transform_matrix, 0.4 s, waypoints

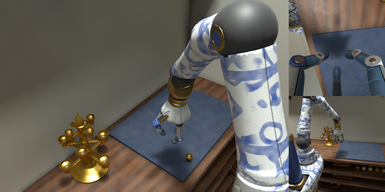R 406 -193 163, 11 0 -99, 81 -58 9, 37, tips 0 -27 146, 23 13 147, -23 13 147. Base. Camera 59 346 802, 52 -61 -60, -77 -63 -3
matrix: 0.578 0.808 0.111 0.406 0.814 -0.582 -0.003 -0.193 0.062 0.092 -0.994 0.163; gripper: 0.037; thumb: 0.000 -0.027 0.146; index: 0.023 0.013 0.147; middle: -0.023 0.013 0.147
base: 0.000 0.000 0.000

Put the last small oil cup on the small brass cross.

matrix: 0.740 0.662 0.121 0.354 0.668 -0.744 -0.010 -0.246 0.083 0.088 -0.993 0.094
